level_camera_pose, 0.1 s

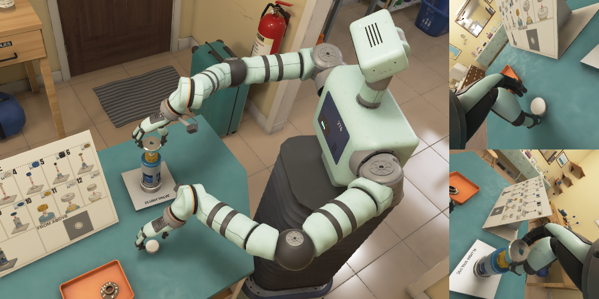R -75 881 740, 0 100 0, -98 0 -20, 45, tips 13 11 104, 17 68 105, 4 68 105. L -45 1055 531, 0 100 0, 89 0 45, 52, tips 13 -7 104, 17 -71 106, 4 -71 105. Base. Camera 1105, 11 76 64, 99 -15 0
R481720435500600500402500480045t500500500i500500500m500500500 L489764383500600500589500545052t500500500i500500500m500500500 B500500500

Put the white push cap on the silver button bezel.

R481722435500600501402500480030t501517497i500488499m500494499 L489765383500600500589500545051
